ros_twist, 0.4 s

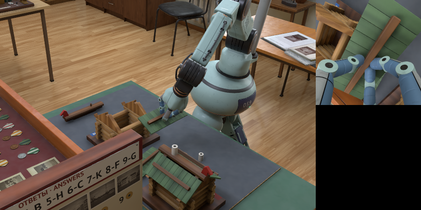R 57 -565 187, -47 2 -88, 88 -1 -47, 9, tips 0 -16 146, 7 8 143, -7 8 143. Base. Camera 888 -1419 965, -61 60 -53, 69 72 2

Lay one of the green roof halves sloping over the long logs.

twist: {linear: {x: -0.204, y: -0.134, z: -0.023}, angular: {x: 0.00, y: 0.44, z: -0.02}}
gripper: {position: 0.000}
thumb: {thumb_x: 0.000, thumb_y: 0.000, thumb_z: 0.000}
index: {index_x: 0.000, index_y: 0.000, index_z: 0.000}
middle: {middle_x: 0.000, middle_y: 0.000, middle_z: 0.000}
cmd_vel: {linear: {x: 0.000, y: 0.000}, angular: {z: 0.000}}
